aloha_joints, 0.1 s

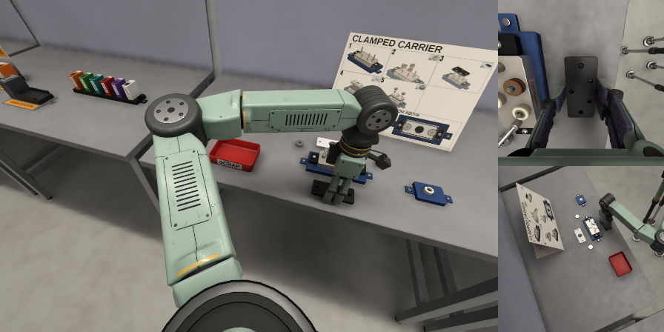R joints -20 100 84 115 78 91 18, 567 -277 22, 0 0 -100, -91 42 0, 49. Torso joints 618. Camera 235 -9 497, 68 -7 -73, -11 -99 0
[-0.341, 1.740, 1.458, 2.009, 1.369, 1.596, 0.320, 0.41, 0.618]

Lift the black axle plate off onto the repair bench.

[-0.340, 1.736, 1.465, 2.010, 1.376, 1.592, 0.319, 0.33, 0.618]
